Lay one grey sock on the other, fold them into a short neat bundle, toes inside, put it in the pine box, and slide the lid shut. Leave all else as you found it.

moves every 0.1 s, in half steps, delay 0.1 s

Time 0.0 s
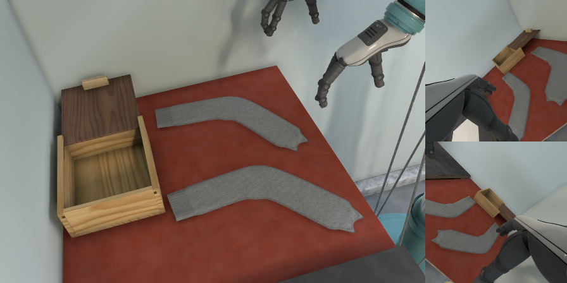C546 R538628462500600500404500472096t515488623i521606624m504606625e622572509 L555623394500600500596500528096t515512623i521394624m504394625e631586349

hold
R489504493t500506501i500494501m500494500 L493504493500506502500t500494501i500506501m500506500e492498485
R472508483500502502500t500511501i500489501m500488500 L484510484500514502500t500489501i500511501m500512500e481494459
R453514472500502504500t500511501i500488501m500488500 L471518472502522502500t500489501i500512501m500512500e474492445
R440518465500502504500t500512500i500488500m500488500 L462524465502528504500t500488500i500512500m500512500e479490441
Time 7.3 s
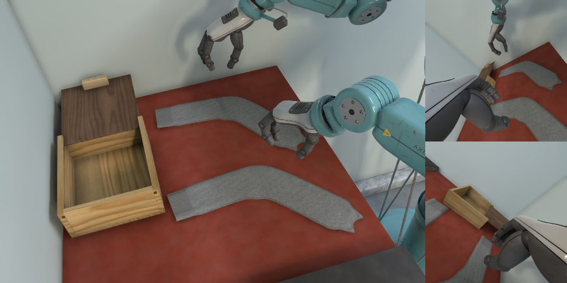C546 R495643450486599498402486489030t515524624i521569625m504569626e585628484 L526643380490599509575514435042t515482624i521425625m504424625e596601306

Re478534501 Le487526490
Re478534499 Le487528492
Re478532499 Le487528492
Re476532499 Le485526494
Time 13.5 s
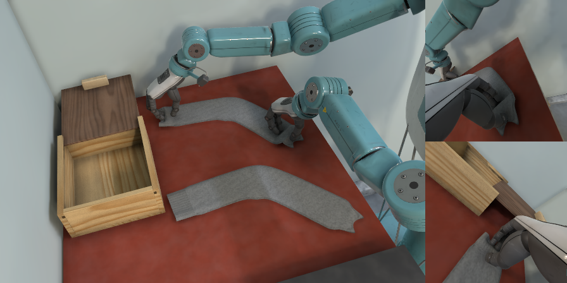C546 R455686456499600500402499483016t515530625i521561625m504560625e549639471 L533686431500600500568500427028t515474624i521432625m504432625e571638344

R506512503t500505500i500495500m500495500 L496508504t500496500m500504501
R506512503t500506500i500495500m500495500 L496508504t500496500i500503501m500504501
R506512503t500506500i500494500m500495500 L496508504t500496500i500503501m500504501
R508512503t500507500i500494500m500495500 L496508504t500495500i500503500m500505500
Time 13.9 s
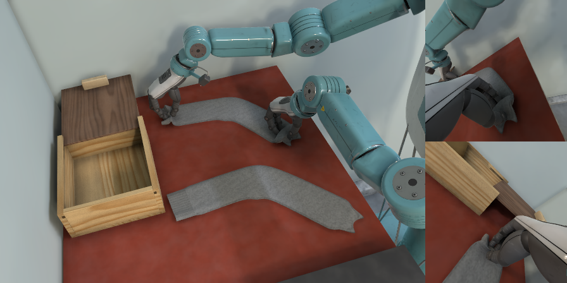C546 R455685456499600500402499483006t515534625i521555626m504554625e550640471 L532686432500600500568500427019t515471624i521436625m504437625e571638345

Rt500507499i500493499m500495500 L494508503t500495500i500505500m500505500
R506512503t501509499i500493498m500495499 L496508504t500495500i500504500m500505500
R508512503t501511497i499492497m500497498 L496508504t500495500i500503500m500505500
Rt503524491i498484494m501493496 L496508504t500495500i500504500m500505500
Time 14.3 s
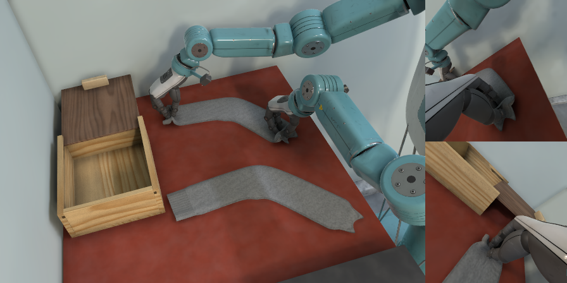C546 R456685456499600500402499483000t514537626i521552626m504551626e551641472 L531686433500600500568500427008t515466625i521442625m504443625e571637346

R506512505t505535483i497476488m501488493 L496508504t500495499i500504500m500505500
Rt505537481i497474487m501487493 Lt500494499m500505500
Lt500494499i500504500m500505500
Lt501499500i500504500m500505500
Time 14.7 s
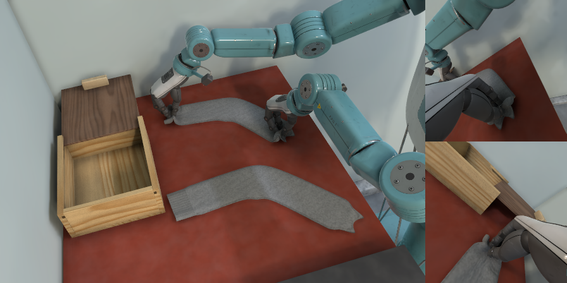C546 R457685456499600500402499483000t514540625i521551626m504550626e552642473 L531686434500600500568500427000t515462625i521447625m504448625e571637347

Li500505500m500501500
Rt506535482 Li500505499
Lt501489497i500504498m500503498
Lt502477491i499512494m500507496
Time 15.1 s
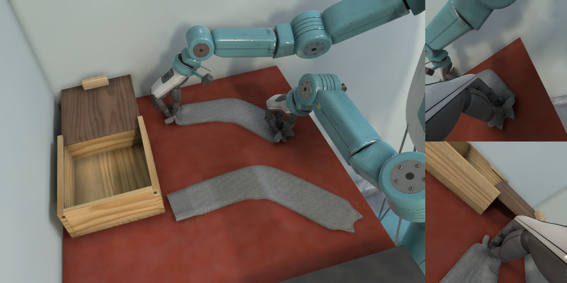C546 R457685456499600500402499483000t514540625i522550626m503550625e552642473 L531685434500600500568500427000t515464625i521449626m504450625e571637347

Lt504466484i498519490m501511494
Lt505464482i497521489m501512494
Lm502511494
R502506502 L498504498
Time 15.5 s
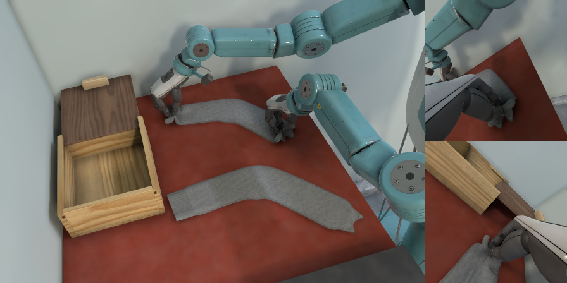C546 R457685456499600500402499483000t514540625i522550626m503550625e552642473 L531686434500600500568500427000t515461625i521449625m504451625e571637347

R506484501 L496482500e489474495
R508458501 L494456499e481454494
R506442499 L494440501e482454496
R506446499 L496446502e486458498
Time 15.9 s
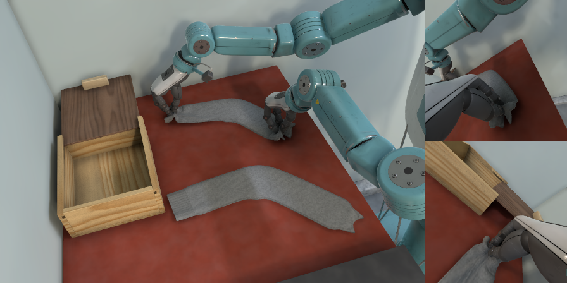C546 R458682457500600500402500483000t514540625i522550626m503550625e552643474 L530681434500600500568500427000t514460625i522449625m502452625e569632347

R504468498 L498468504e492470501
L498488502
hold
hold
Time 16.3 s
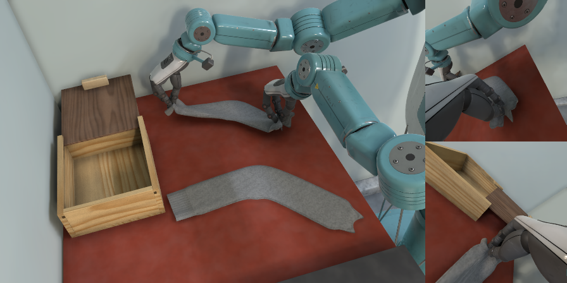C546 R459674456500600500402500483000t514540625i522550626m503550625e551641474 L529674434500600500568500427000t514460625i522449625m502452625e567626347

R500500500
hold
R500498498 L502498498
R506484485 L507484489
R512466469 L513468475
R518454452 L518456462
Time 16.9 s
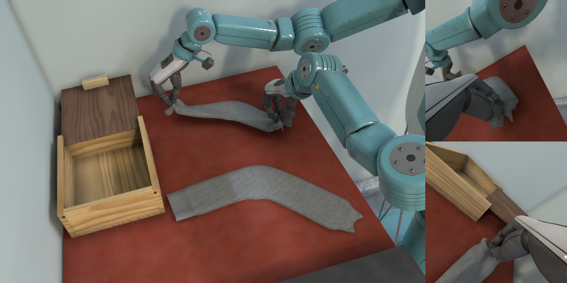C546 R459673455500600500402500483000t514540625i522550626m503550625e551641474 L530673433500600500568500427000t514460625i522449625m502452625e567626345

R521450436 L526452453500498500500
R525460424500496498500 L531462441500496500500
R528476417500492498500 L534476435500494500500
R530488413500490500500 L536486432500492500500
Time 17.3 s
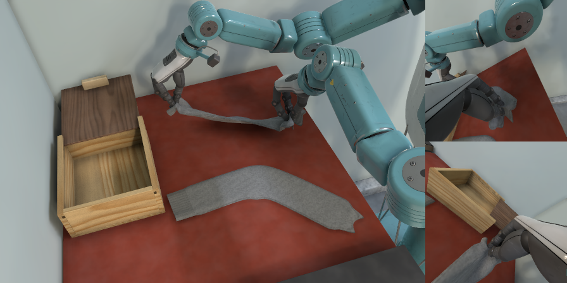C546 R464663443500600500402500482000t514540625i522550626m503550625e551641469 L535664424499600500569500428000t514460625i522449625m502452625e567623335

R530492411498490500500e500502480 L538492432500490498500e516496433
R531494409498490500500e495492491 L538496432500490498500
R530496411500490500500e496490483 L536496432498490500500
R532498411500488500500 L536496430498490500500
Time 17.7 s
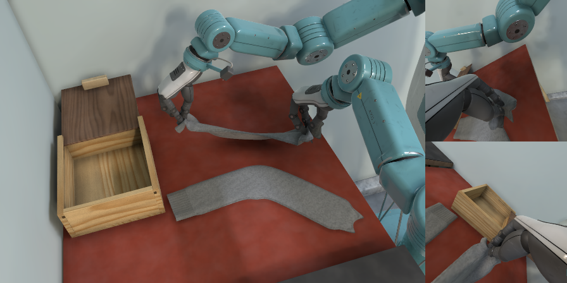C546 R470661424500600500403500475000t514540625i522550626m503550625e550641465 L543661409499600501574501433000t514460624i522449625m502452625e570622320

R530500411500488498500 L534500429500490498500
R520516414498492498500 L524516428500492498500
R510534417498494500500t506535482m502488493 L512534427500494500500
R501548424 L502552430
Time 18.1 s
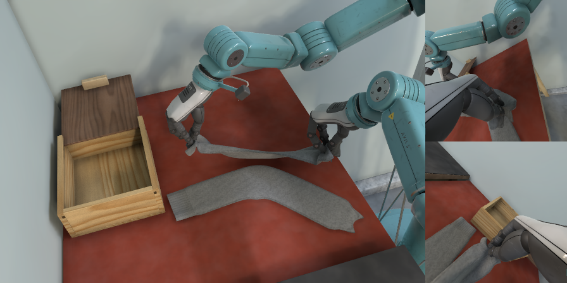C546 R476662405501600500405501468000t514540625i522550625m503550625e551641456 L550662394499600501578501438000t514460624i522449625m502452625e578623306

R494554431 L494562433
R489546436e499478456 L489564436498500498500
R491538443e492466463 L491560443
R492532461e493472475 L495552459
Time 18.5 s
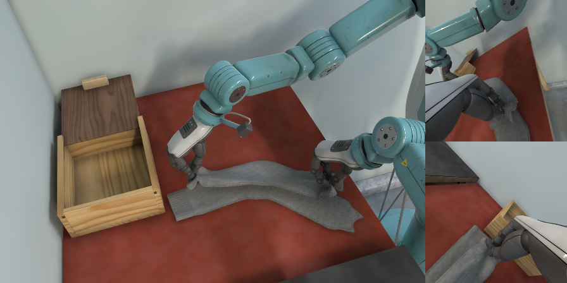C546 R475672390501600500406501466000t514541625i522550625m503550625e552638445 L549674380500600500579500439000t514460624i522449625m502452625e589628294

R497532477e496486485 L497544477
R499520492e496496496 L499526492
R498508498 L498510498
hold
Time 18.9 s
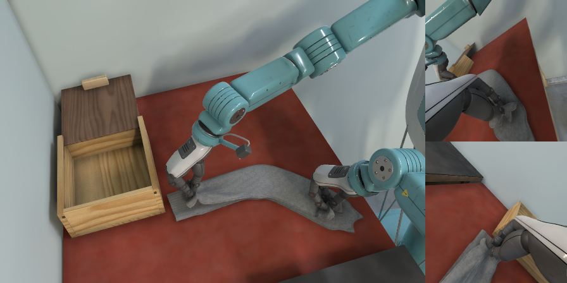C546 R474678384501600500406501466000t514541625i522550625m503550625e551634441 L548683374500600500579500439000t514460624i522449625m502452625e594631291

L500500500
hold
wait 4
Rt505531485i497480490m502491495 L502500498t504470485i497517491m503507495
R500498500502500500500t503513494i498495497m501502498 L504498496t502490494i499501497m502495499
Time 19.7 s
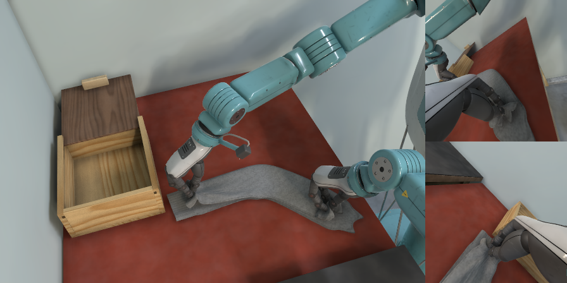C546 R474678384500600499406500466000t514541625i522550625m503550625e551634442 L548683374500600500579500439000t514460624i522449625m502452625e594631291

Rt502492499i499513500m501515500e496492504 L507498495t501513500i500480502m500478502
Rt502483500i500514500m501519500 L507498495t500523501i499479501m500474502
Rt503480500i500520499m501516500 L507500495t500526501i498477500m500478500
R500500500t501487500i500513499e495492506 L507500495t500515500i499489499m501490499
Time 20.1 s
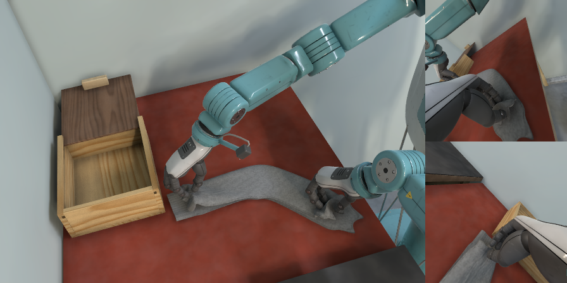C546 R474678384500600500406500466016t515532624i521561625m504565625e550633442 L549683373500600500579500439028t515473625i522431626m504430626e595631290

Rt500496500i500506500m500502500e493488505 L507498495t500504499i499496499m500497499
R498494500 L505498494
R504476502i500499501 L504496496t500499500
R509458507 L506492497
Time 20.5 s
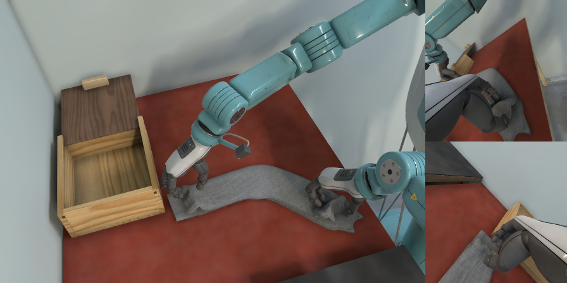C546 R474677384500600500406500466031t515524624i521570625m504569625e549631443 L551682372500600500579500439043t515482624i521425625m504424625e597630289

R500450532 L506488497
R487454557 L504490496
R475466576 L502492496
R466478587 L504492496
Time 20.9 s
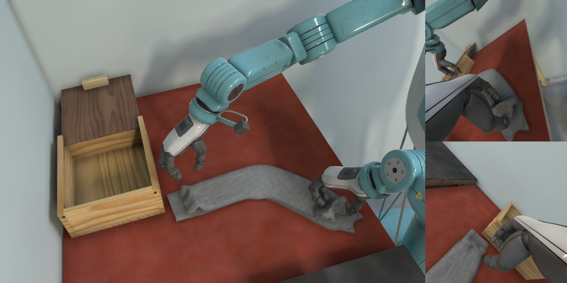C546 R473667392500600500406500466030t515524624i521570626m504569625e547631450 L552680371500600500579500439042t515482624i521425625m504424625e598629288

R463484590e489488557 L507490495
R463482590e490488551 L504490496
R464484586e495490540 L502494498
R467486581
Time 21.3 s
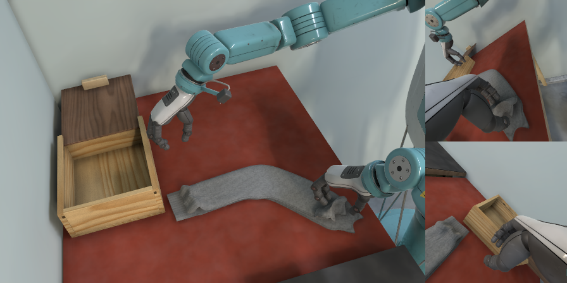C546 R465664411500600500406500466030t515524624i521570626m504569625e545629461 L553678370500600500579500439042t515482624i521425625m504424625e598629287

R472488565
R480492548
R489496527
hold
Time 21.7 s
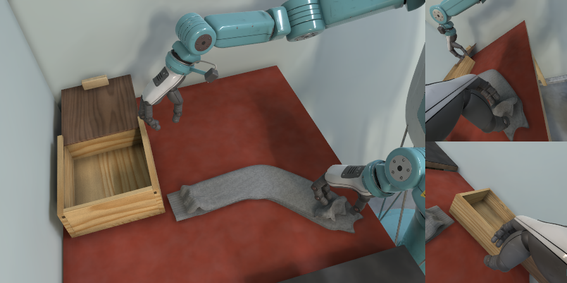C546 R460662424500600500406500466030t515524624i521570626m504569625e545627467 L553678370500600500579500439042t515482624i521425625m504424625e598628287

hold
hold
L500508500
L500522500
L500532500
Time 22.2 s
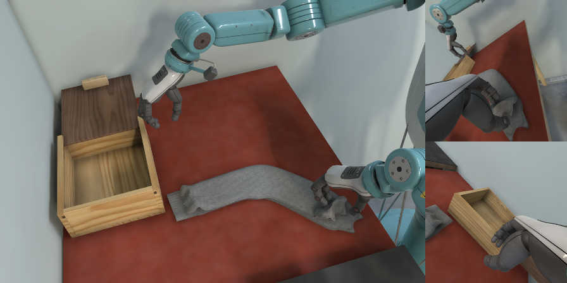C546 R460661424500600500406500466030t515524624i521570626m504569625e544627467 L553680370500600500579500439042t515482624i521425625m504424625e598629287

L500536500
L500530500
L500518500
L502512498500498500500
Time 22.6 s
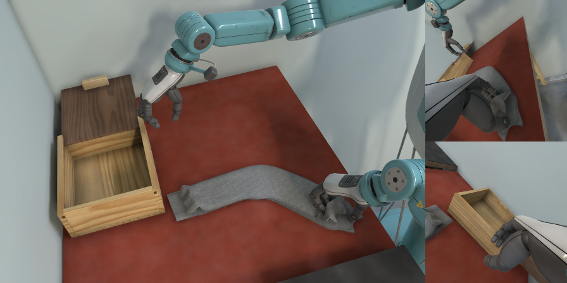C546 R460661424500600500406500466030t515524624i521570626m504569625e544627467 L553685370499600500579501439041t515482624i521426625m504425625e600632287

L502510498i501499501
L502508498t500496501i501503501m500504501
L502508500
Lt500496500i500504500
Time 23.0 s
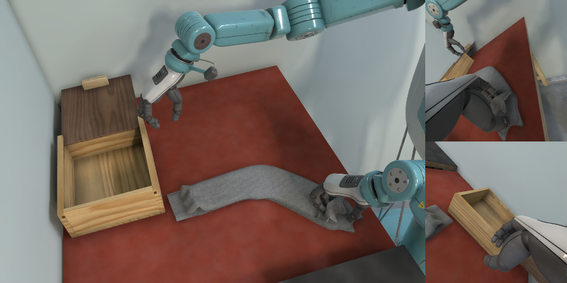C546 R460661424500600500406500466030t515524624i521570626m504569625e545627467 L552685370498600501580502439039t515480624i521427625m504427625e600632287

L504508500t500495500i500505500m500505500
Lt500494500i500505500m500505500
L506508501i500505500m500505500
Lt500495500i500505500m500505500
